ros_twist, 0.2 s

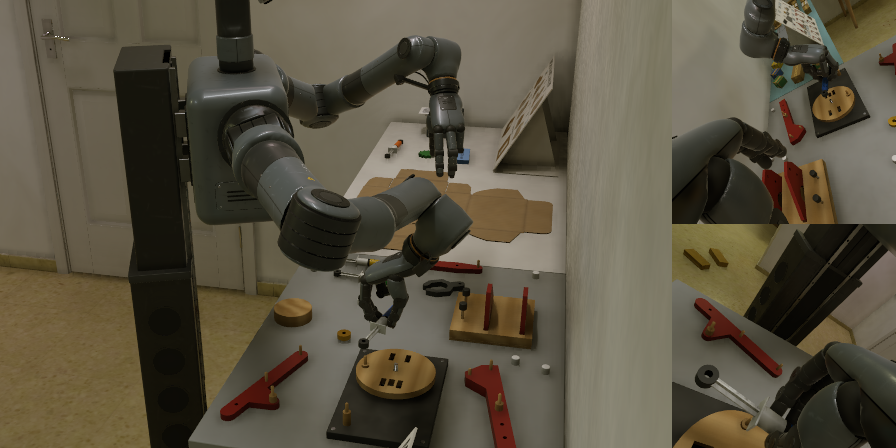R 273 -227 141, 0 -1 -100, -80 60 -1, 12, tips 16 32 123, 25 60 124, 6 61 124, -13 42 56. L 459 113 303, 0 0 -100, 4 100 0, 96, tips 17 13 122, 29 -106 123, 6 -107 125, -13 -40 67. Base. Camera 8 -1514 907, 13 90 -41, 99 -15 -1

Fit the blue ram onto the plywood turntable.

right_twist: {linear: {x: -0.036, y: -0.032, z: -0.017}, angular: {x: 0.01, y: 0.02, z: 0.10}}
right_gripper: {position: 0.000}
right_thumb: {thumb_x: 0.000, thumb_y: 0.000, thumb_z: 0.000}
right_index: {index_x: 0.000, index_y: 0.000, index_z: 0.000}
right_middle: {middle_x: 0.000, middle_y: 0.000, middle_z: 0.000}
right_ring: {ring_x: 0.000, ring_y: 0.000, ring_z: 0.000}
left_twist: {linear: {x: 0.000, y: 0.000, z: 0.000}, angular: {x: 0.00, y: 0.00, z: 0.00}}
left_gripper: {position: 0.096}
left_thumb: {thumb_x: 0.000, thumb_y: 0.000, thumb_z: 0.000}
left_index: {index_x: 0.000, index_y: 0.000, index_z: 0.000}
left_middle: {middle_x: 0.000, middle_y: 0.000, middle_z: 0.000}
left_ring: {ring_x: 0.000, ring_y: 0.000, ring_z: 0.000}
cmd_vel: {linear: {x: 0.000, y: 0.000}, angular: {z: 0.00}}
